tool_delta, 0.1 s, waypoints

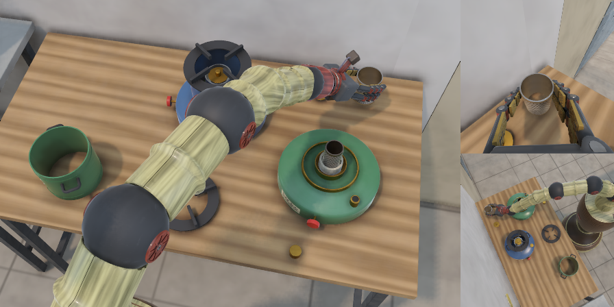R 319 1065 836, 67 59 45, 55 1 -83, 66. Camera 1151, -4 86 50, 100 5 0

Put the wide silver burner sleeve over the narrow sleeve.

R513518453500499500491
